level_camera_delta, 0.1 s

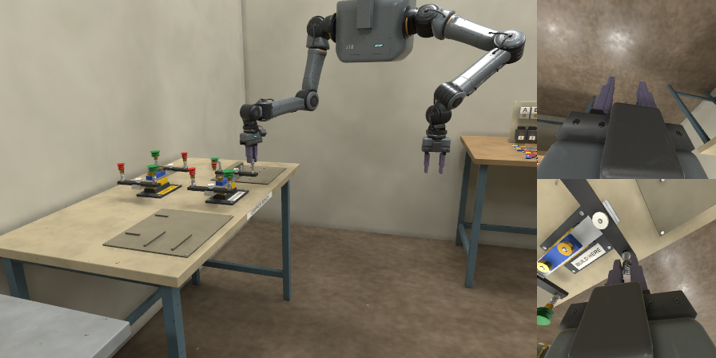R -85 410 1727, 0 100 1, 66 -1 75, 17. L 616 407 1471, 0 100 0, -96 0 29, 41. Base. Camera 544, -1 28 96, 100 3 0

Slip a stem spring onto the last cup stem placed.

R500505500500500500490 L500500500 B500500500
